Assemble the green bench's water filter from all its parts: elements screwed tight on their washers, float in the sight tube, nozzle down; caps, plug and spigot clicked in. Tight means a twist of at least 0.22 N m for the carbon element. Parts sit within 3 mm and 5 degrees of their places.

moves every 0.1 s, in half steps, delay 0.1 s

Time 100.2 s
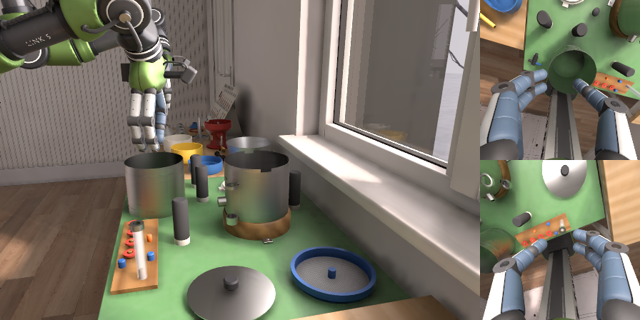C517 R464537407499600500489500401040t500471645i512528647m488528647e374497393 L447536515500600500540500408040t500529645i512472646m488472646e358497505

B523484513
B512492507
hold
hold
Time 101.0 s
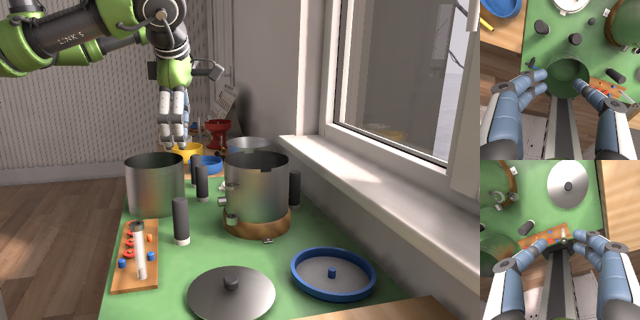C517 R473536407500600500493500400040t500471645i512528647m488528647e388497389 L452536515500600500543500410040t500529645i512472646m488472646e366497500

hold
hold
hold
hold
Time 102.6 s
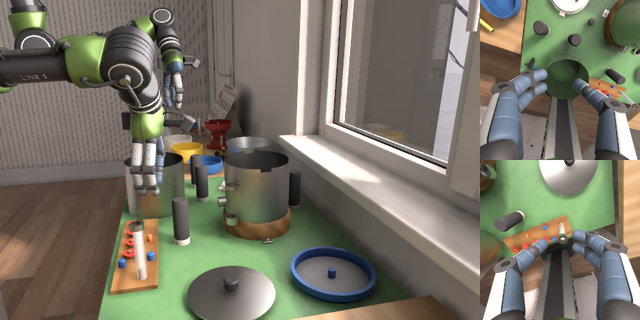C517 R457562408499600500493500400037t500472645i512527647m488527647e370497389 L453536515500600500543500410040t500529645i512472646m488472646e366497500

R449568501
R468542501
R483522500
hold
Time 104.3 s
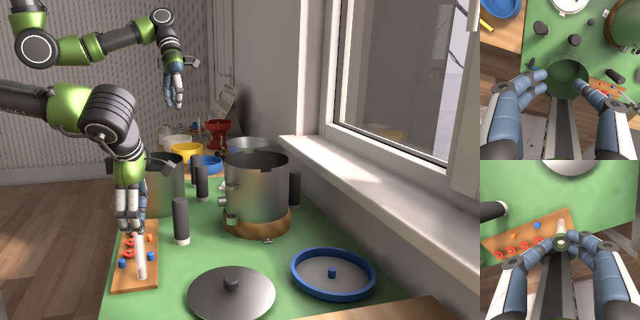C517 R450579408500600500494500400019t500482646i512518647m488517647e366496389 L453536515500600500543500410040t500529645i512472646m488472646e366497500

R498496499t500520490i500484493m500485493
R498478499t500519491i500483493m500484493
R498454499m500485494
R501430503502496501500
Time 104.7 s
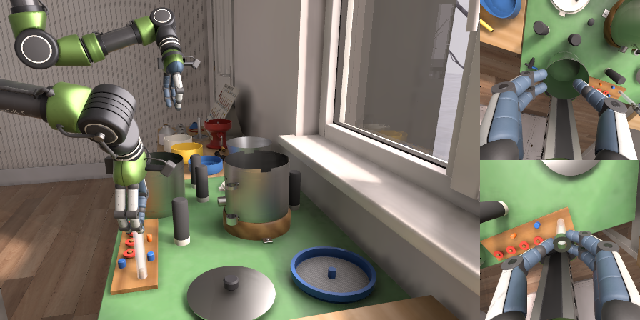C517 R450578408500600500494500400015t500484644i512517646m488516646e366496389 L453536515500600500543500410040t500529645i512472646m488472646e367497500

R509416510502492501500
R534418531500482500500
R560424553500472500500
R581432573500464500500
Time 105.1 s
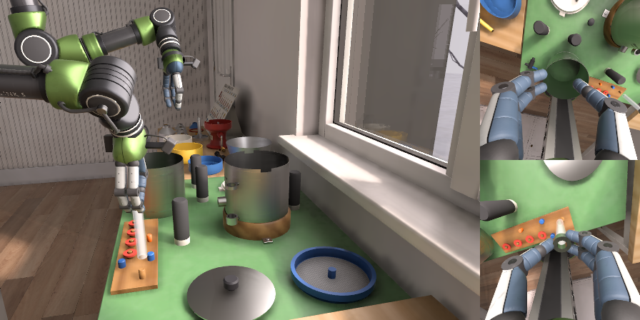C517 R452565410500600500500500400015t500484644i512517646m488516646e369497388 L453536515500600500543500410040t500529645i512472646m488472646e367497500

R591434580500462500500
R593436585500462500500
R593436585500462500500
R593436585502462501500
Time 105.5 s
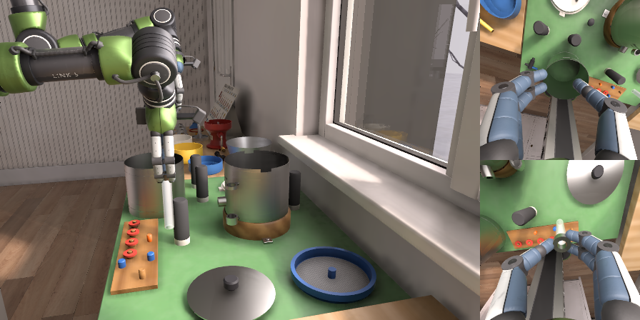C517 R467555423500600500521500402015t500484644i512517646m488516646e388497391 L453536515500600500543500410040t500529645i512472646m488472646e367497500

R593434585502462501500
R593434585502462501500 L496498499
R594434584500462500500
R587440579500462500500
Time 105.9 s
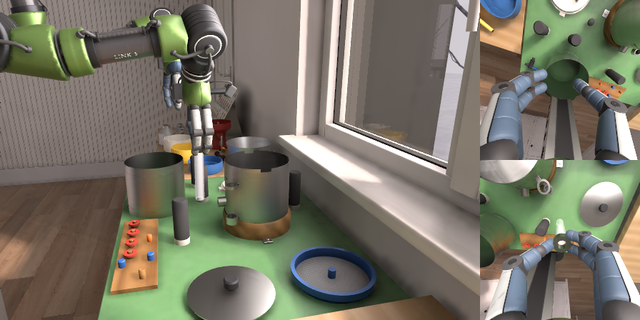C517 R480546435500600500538500408015t500484644i512517646m488516646e404494396 L453536515500600500543500410040t500529645i512472646m488472646e366497500

R577452569500466500500
R554480551500472500500
R531508528500482500500
R511520510
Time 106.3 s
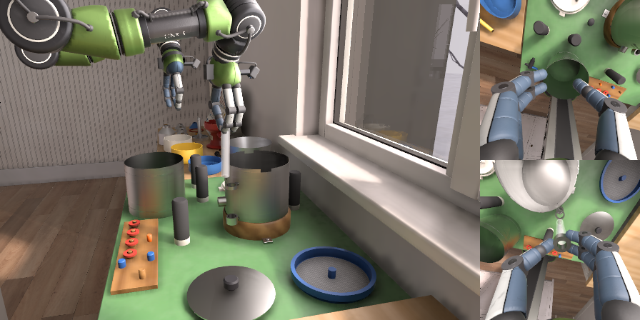C517 R494539448500600500557500418015t500484644i512517646m488516646e423485405 L453536515500600500543500410040t500529645i512472646m488472646e366497500

R501514503
hold
hold
hold
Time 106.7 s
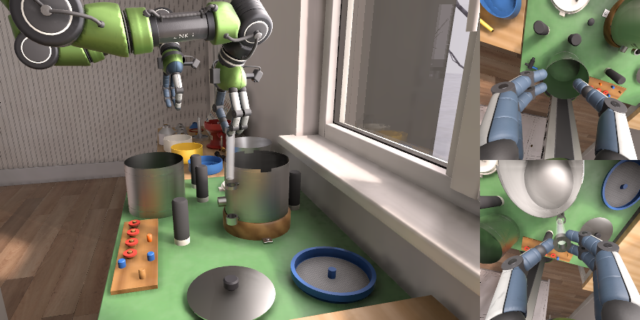C517 R495541449500600500559500419015t500484644i512517646m488516646e424484405 L453536515500600500543500410040t500529645i512472646m488472646e366497500

R498510499499498496500
R499520497498498493500
R499526497
R499524497
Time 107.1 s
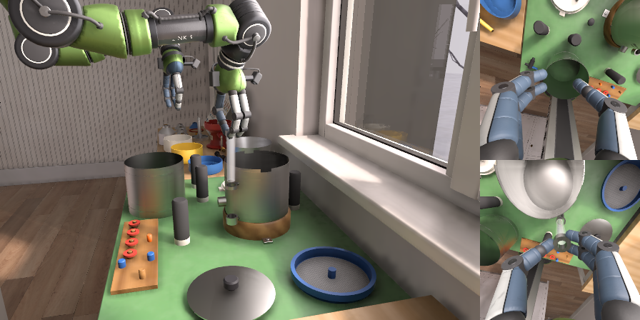C517 R495543449502600499560498420015t500484644i512517646m488516646e424485405 L453536515500600500543500410040t500529645i512472646m488472646e366497500

R498516499
Rt500518493i500483493m500484494
hold
hold
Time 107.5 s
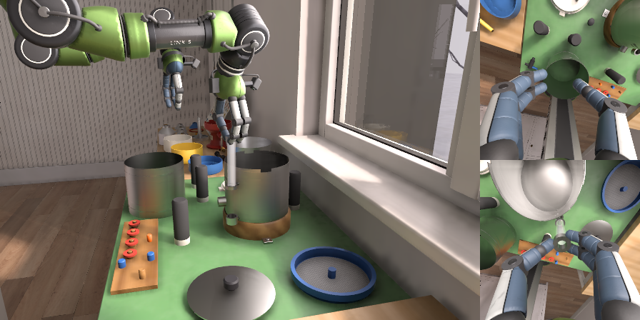C517 R495546449503600499560498420015t500484644i512517646m488516646e423485405 L453536515500600500543500410040t500529645i512472646m488472646e366497500

hold
R496520499
R496542499
R497564497
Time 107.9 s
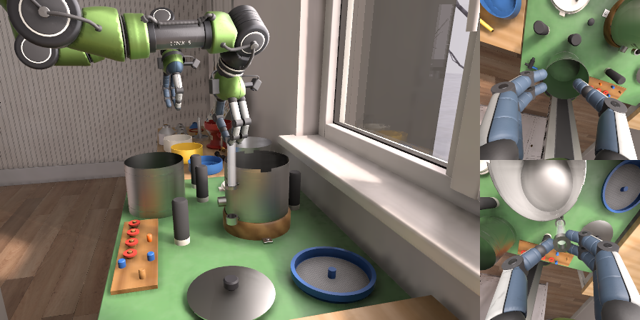C517 R495547449503600499560498420015t500484645i512517646m488516646e423485405 L453536515500600500543500410040t500529645i512472646m488472646e366497500

R499572497
R499570497
R498560499
R498544499
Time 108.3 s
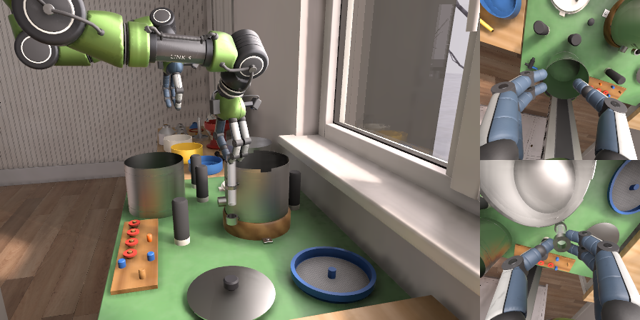C517 R495559449502600499560498420015t500484645i512517646m488516646e425484406 L453536515500600500543500410040t500529645i512472646m488472646e366497500

R498528499
R498518499
R498514499
R498516499
